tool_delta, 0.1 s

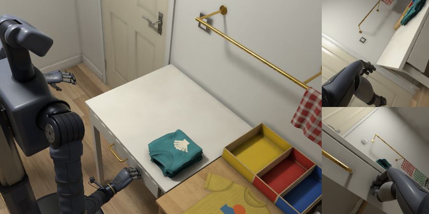R -47 1374 971, 66 50 56, 39 -87 32, 0, tips 14 41 124, 22 50 125, 4 50 125, -13 50 121, -28 53 109. L -442 1221 1415, 47 79 39, -84 53 -5, 83, tips 15 3 124, 21 -96 125, 4 -96 125, -12 -96 122, -28 -97 106. Base. Camera 2095, 4 69 72, 100 -6 0

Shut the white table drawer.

R500503505t501503499i500500501l500500500 L500500500t500500500i500500500m500500500r500500500l500500500 B500500500
